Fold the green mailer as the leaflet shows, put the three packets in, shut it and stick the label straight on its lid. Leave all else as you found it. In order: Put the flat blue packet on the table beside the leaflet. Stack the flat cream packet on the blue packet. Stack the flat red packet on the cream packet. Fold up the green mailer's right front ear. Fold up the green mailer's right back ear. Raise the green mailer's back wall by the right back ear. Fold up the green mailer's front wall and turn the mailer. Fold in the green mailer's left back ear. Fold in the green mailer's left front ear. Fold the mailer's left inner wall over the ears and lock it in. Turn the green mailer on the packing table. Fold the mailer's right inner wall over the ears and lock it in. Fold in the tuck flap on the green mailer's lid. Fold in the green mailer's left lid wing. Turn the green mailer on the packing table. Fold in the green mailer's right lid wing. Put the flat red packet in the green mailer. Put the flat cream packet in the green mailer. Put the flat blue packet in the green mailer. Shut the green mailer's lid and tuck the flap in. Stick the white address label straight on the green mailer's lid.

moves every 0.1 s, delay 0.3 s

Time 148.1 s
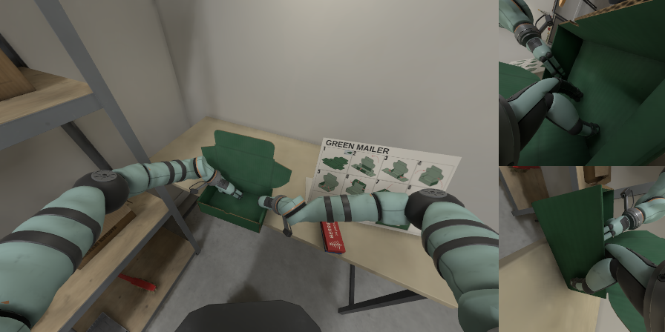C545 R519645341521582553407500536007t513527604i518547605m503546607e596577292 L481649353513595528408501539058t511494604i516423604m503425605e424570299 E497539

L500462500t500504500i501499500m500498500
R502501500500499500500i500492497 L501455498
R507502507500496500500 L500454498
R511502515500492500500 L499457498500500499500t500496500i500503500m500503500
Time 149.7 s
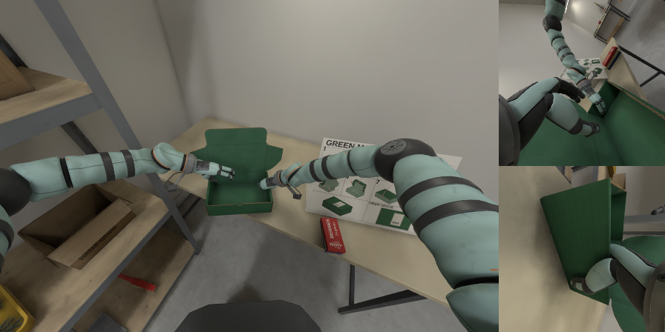C545 R518646365500581558402510485005t513527604i518544604m504543606e575555306 L477611343542587526409541508053t512493604i517428605m504427605e393555286 E497539

R506502515500488500500e487529497 L488489493496490486500
R510502512500490500500t501512497i499495498m500496499e489530495 L488489493497490486500
R508501506500494500500t500504499i500498499m500499499e493522496 L487490494497490486500
R503499500t500499500i500501500m500501500e499509499 L485491495496491485500
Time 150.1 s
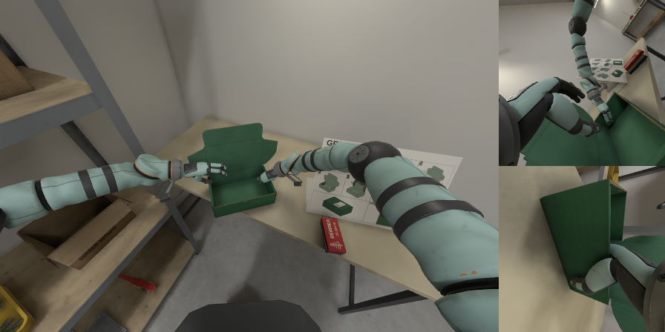C545 R518646374489581557406510466005t513527604i518545605m504544606e564558307 L472606340556578530420560492054t512494604i517428605m504427605e385562276 E497539

R502493497t500498500e505497501 L485491496497491485500
R502486495t500498500i500501500m500502500e510488502 L484492496497490486500
R502474493t500498500i500502500m500502500e516477503 L484492494497490486500
R502464491499499500500t500494500i500508500m500507500 L485492494497490486500
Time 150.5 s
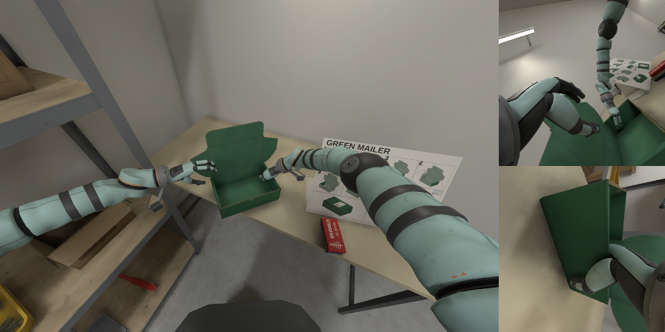C545 R520646377484581556409511459007t513526604i518546605m504545606e561564306 L465601338567566534437575477054t512494604i517428605m504427605e378571265 E497539

R501460488497499500500t500489500i500514500m500514499 L485491496496490485500
R497462484495500500500t499484500i500518500m500518499 L484491499496490485500
R484476480491501499500t499482500i500519500m500520499 L486491504497490486500
R471491478488501499500t500484500i500517500m500518500e482491502 L488491507497489486500
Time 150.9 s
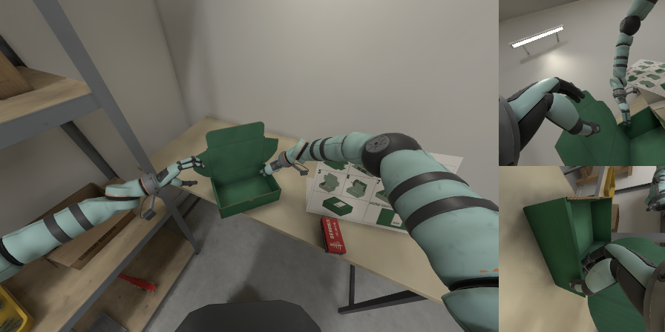C545 R520634374484582555409511459015t513522604i518551605m504549606e568553307 L458597336573553542459584465054t512494604i517428605m504427605e376580253 E497539

R466504479488500499500t500491500e476504503 L490492510497489486500
R468514482488500499500t500498500e474516503 L494492512497490486500
R478525489488500499500 L496493513497490486500
R488535495490500500500 L496494512497490486500
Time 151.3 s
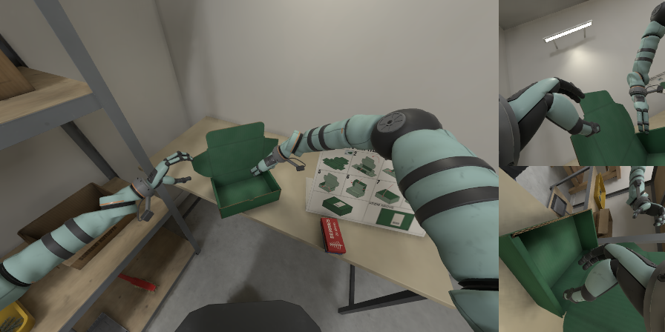C545 R511626366486589544409506459056t513503604i518572605m504572605e567541307 L452593339576540551485588455054t512494604i517428605m504427605e378591245 E497539

R494540498494501500500e481553497 L497494512496489486500
R497539500 L498494511497490487500
R499529500 L499496506499494492500
R500516499
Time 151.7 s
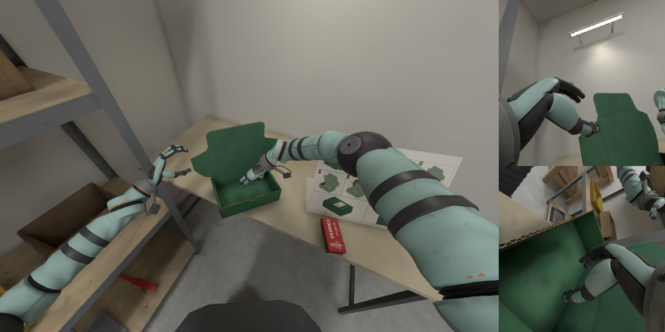C545 R502639361487595529409500458060t512503604i518576605m504576605e556552308 L449591345575526561511586450054t512494604i517428605m504427605e387603242 E497539

R502509498
hold
Ri502499501
hold
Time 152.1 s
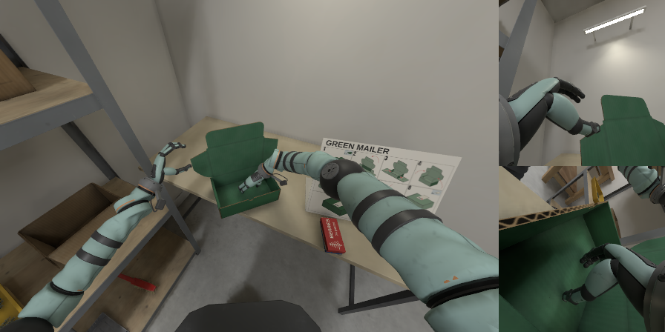C545 R501649362486595527409499459061t512503604i517576605m504576605e550568306 L448589349572520566523583450054t512494604i517428605m504427605e394611242 E497539

Rt502500501
hold
Ri503499502
Ri503499501 L500499502
Rt502500500i503499501
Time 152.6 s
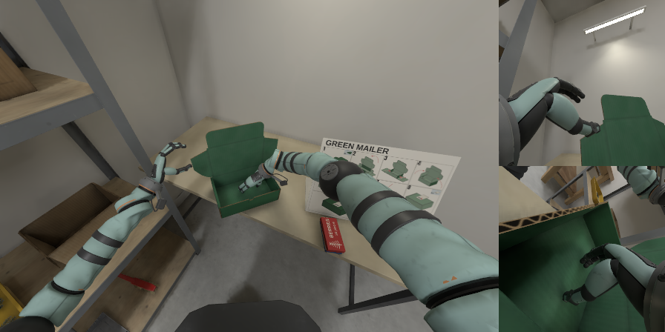C545 R501649363486595527409498459061t512503604i516576605m504576605e550569306 L448590349572520566523583450054t512494604i517428605m504427605e395611243 E497539

Rt501502500i502497500m500499500 L501499501
Rt501508500i501494500m500497500
Rt501514500i500490500m500495500
R501508498501499498500t501513500i501491500 L500499502
